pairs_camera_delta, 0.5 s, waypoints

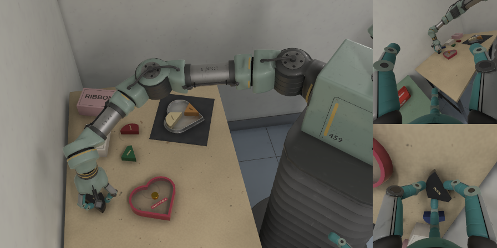R -269 225 1261, 2 63 77, -99 -9 10, 40, tips 0 -28 146, 25 14 146, -24 13 146. L 272 303 850, -84 -37 41, 53 -73 43, 142, tips 0 82 147, 71 -41 147, -71 -41 147. Base. Camera 1139, -1 -63 -77

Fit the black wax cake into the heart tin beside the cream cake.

R: position x=+47 y=-73 z=-1 rotation rx=+0.3 ry=+10.0 rz=+13.0 grip=-15 thumb thumb_x=+0 thumb_y=+6 thumb_z=-2 index index_x=-11 index_y=-5 index_z=-4 middle middle_x=+10 middle_y=-3 middle_z=-3 | L: position x=+0 y=+0 z=+0 rotation rx=+0.0 ry=-0.1 rz=+0.0 | base forward=+0 left=+0 turn_left=+0.0
